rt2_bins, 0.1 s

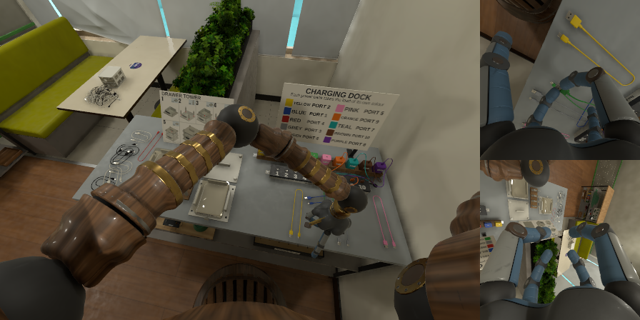R 621 -129 810, 0 71 -71, 71 50 50, 56, tips 0 -38 179, 38 0 179, 0 38 178, -38 0 179. L 351 -346 65, 0 -1 -100, 43 90 -1, 8, tips 0 13 163, 118 0 176, 0 -15 164, -117 0 177. Base. Head 0 54. Camera 111 -5 886, 58 0 -81, 0 -100 0

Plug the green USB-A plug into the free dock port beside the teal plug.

0 128 128 128 128 128 128 182 128 128 128 128 128 128 128 128 128 128 128 128 128 128 146 128 128 128 255 128 127 128 128 128 128 128 129 127 128 128 128 128 128 128 128 128
